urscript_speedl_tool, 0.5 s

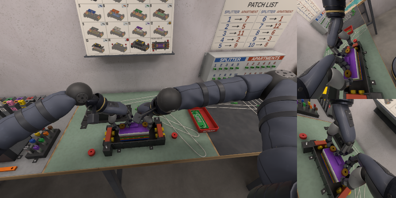R -13 417 346, 1 100 0, -61 1 79, 29, tips 15 25 124, 24 69 125, 6 68 125, -10 40 63, -22 40 56. L -115 418 337, 0 100 0, -89 -1 -46, 28, tips 16 -25 124, 24 -68 125, 6 -69 125, -10 -41 60, -22 -40 54. Base. Head -20 39. Camera 516, 0 62 78, 100 0 0

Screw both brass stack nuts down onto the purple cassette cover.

speedl(in_tool([-0.002, 0.001, -0.001, 0.00, 0.00, -1.49]), a=5) # right
rq_move(178) # right
set_thumb([0.000, 0.000, 0.000]) # right
set_index([0.000, 0.000, 0.000]) # right
set_middle([0.000, 0.000, 0.000]) # right
set_ring([0.000, -0.001, 0.007]) # right
set_little([0.000, 0.000, 0.004]) # right
speedl(in_tool([0.002, -0.001, 0.000, 0.00, 0.00, -1.50]), a=5) # left
rq_move(177) # left
set_thumb([-0.002, 0.002, 0.000]) # left
set_index([0.000, -0.002, 0.000]) # left
set_middle([0.000, 0.000, 0.000]) # left
set_ring([0.000, 0.000, 0.008]) # left
set_little([0.000, 0.003, 0.007]) # left
set_base([0.000, 0.000, 0.000])
set_head([0.00, 0.00])
